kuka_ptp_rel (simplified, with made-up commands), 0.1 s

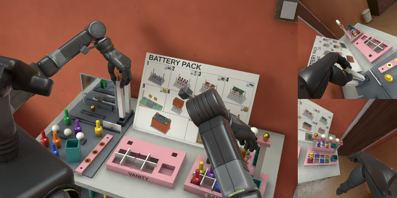R joints 105 63 -73 117 -108 98 -116, 459 -291 343, -1 0 -100, 96 -26 0, 96, tips 15 -12 123, 21 106 124, 4 106 125, -13 107 122, -28 104 102. L joints 81 34 -48 47 92 -92 -64, 613 288 218, 0 0 -100, -28 96 0, 14, tips 15 -30 124, 24 -59 126, 6 -59 125, -9 -40 60, -21 -39 54. Torso joints 267. Camera -201 -626 1039, 59 55 -59, 68 -73 -1

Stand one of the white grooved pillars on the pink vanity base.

L: PTP_REL {A1 -0.76, A2 0.44, A3 0.83, A4 4.22, A5 0.18, A6 1.23, A7 3.45}
L: GRIP(0.0)
L: SET_middle({middle_x 0.3, middle_y -0.4, middle_z 0.9})
L: SET_ring({ring_x -0.9, ring_y 0.1, ring_z -1.4})
L: SET_little({little_x -0.3, little_y -1.0, little_z -1.1})
